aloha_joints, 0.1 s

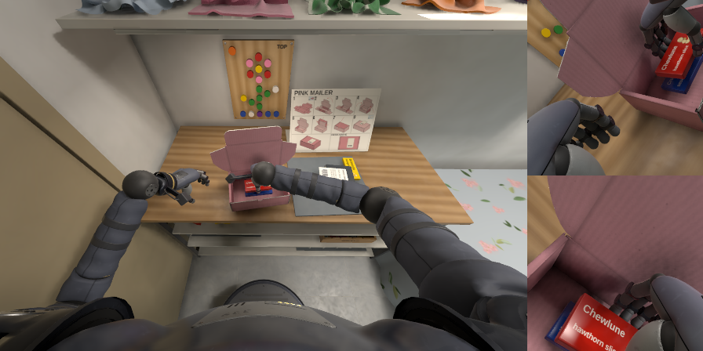R joints 53 15 -79 91 21 -75 68, 541 28 847, 0 -1 -100, 99 16 0, 53, tips 14 12 124, 21 80 125, 4 80 125, -12 80 122, -28 90 109. L joints 2 34 -6 123 39 -75 1, 465 235 908, 6 -3 -100, -91 42 -7, 62, tips 15 -8 124, 21 -86 125, 4 -85 125, -13 -86 122, -27 -88 110. Torso joints 745. Base. Head 0 53. Camera 125 1 1449, 61 0 -80, 0 -100 0
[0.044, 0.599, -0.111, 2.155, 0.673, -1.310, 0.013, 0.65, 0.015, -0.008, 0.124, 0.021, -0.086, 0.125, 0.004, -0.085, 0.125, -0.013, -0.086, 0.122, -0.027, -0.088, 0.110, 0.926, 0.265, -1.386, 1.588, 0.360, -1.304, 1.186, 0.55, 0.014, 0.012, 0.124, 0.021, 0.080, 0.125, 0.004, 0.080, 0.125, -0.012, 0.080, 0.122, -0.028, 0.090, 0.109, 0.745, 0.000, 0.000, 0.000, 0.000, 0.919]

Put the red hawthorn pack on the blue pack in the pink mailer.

[0.040, 0.599, -0.110, 2.152, 0.674, -1.306, 0.010, 0.65, 0.015, -0.008, 0.124, 0.021, -0.085, 0.125, 0.004, -0.085, 0.125, -0.013, -0.086, 0.122, -0.028, -0.088, 0.110, 0.905, 0.258, -1.418, 1.534, 0.330, -1.241, 1.205, 0.40, 0.015, 0.027, 0.122, 0.021, 0.072, 0.124, 0.004, 0.076, 0.124, -0.013, 0.077, 0.122, -0.028, 0.090, 0.109, 0.746, 0.000, 0.000, 0.000, 0.001, 0.919]
